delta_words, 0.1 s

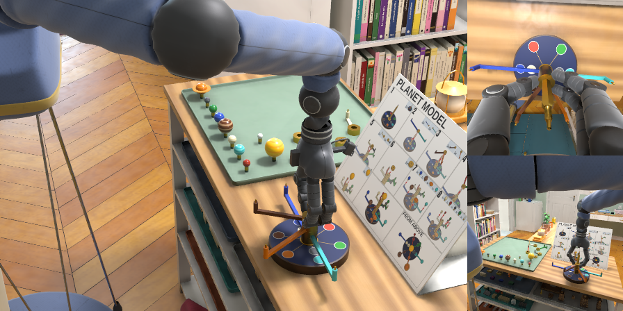R 151 954 1293, -2 100 -3, 27 -2 -96, 21, tips 0 -22 175, 15 21 176, -15 22 177. Base. Camera 1047, 0 53 85, 100 1 0

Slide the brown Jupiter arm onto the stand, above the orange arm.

R down 1 tipaway 0 close 14t500505498i500495499m500494499 B500500500
